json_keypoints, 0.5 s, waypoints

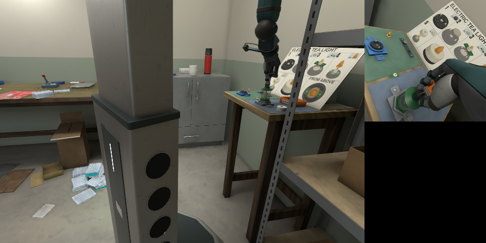R 568 3 907, 0 0 -100, 100 -2 0, 3, tips 6 33 124, 24 57 126, 7 45 69. Base. Camera -270 -431 1034, 58 73 -36, 79 -61 2
{"arm": {"points": [568.0, 2.7, 1027.0, 556.8, 2.8, 906.9, 579.5, 2.2, 907.0], "thumb": [6.0, 33.1, 124.3], "index": [24.0, 56.6, 125.8], "middle": [6.6, 45.1, 69.1]}, "base": [0.0, 0.0, 0.000]}

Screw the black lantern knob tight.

{"arm": {"points": [568.0, 2.7, 1027.1, 558.0, 2.7, 907.1, 578.2, 2.2, 907.1], "thumb": [17.2, 35.1, 122.5], "index": [16.3, 55.4, 124.4], "middle": [6.6, 45.0, 68.7]}}
